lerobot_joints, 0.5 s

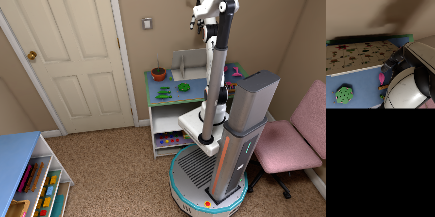R joints 28 34 35 -61 141 -17, 585 -257 1198, -25 47 -85, 28 -80 -53, 75, tips 22 0 177, 22 131 179, 8 62 106, -14 57 94, -31 56 85. Torso joints 447. Base. Camera -574 730 1766, 64 -37 -67, -53 -85 -4
{"j1.pos": 27.8, "j2.pos": 33.9, "j3.pos": 35.1, "j4.pos": -61.1, "j5.pos": 141.1, "j6.pos": -16.8, "grip.pos": 55, "thumb_x.pos": 21.6, "thumb_y.pos": 0.1, "thumb_z.pos": 177.0, "index_x.pos": 21.7, "index_y.pos": 131.1, "index_z.pos": 178.6, "middle_x.pos": 8.4, "middle_y.pos": 61.6, "middle_z.pos": 105.5, "ring_x.pos": -14.4, "ring_y.pos": 57.0, "ring_z.pos": 94.2, "little_x.pos": -30.6, "little_y.pos": 55.6, "little_z.pos": 84.9, "t1.pos": 446.6, "forward.pos": 0.0, "left.pos": 0.0, "turn_left.pos": 0.0}

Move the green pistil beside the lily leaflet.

{"j1.pos": 16.3, "j2.pos": 38.0, "j3.pos": 31.9, "j4.pos": -63.2, "j5.pos": 132.6, "j6.pos": -28.0, "grip.pos": 48, "thumb_x.pos": 21.7, "thumb_y.pos": 5.8, "thumb_z.pos": 177.1, "index_x.pos": 21.7, "index_y.pos": 124.4, "index_z.pos": 178.0, "middle_x.pos": 9.0, "middle_y.pos": 61.7, "middle_z.pos": 105.1, "ring_x.pos": -14.5, "ring_y.pos": 56.9, "ring_z.pos": 94.3, "little_x.pos": -29.6, "little_y.pos": 55.7, "little_z.pos": 84.4, "t1.pos": 446.6, "forward.pos": 0.1, "left.pos": 0.0, "turn_left.pos": 0.0}
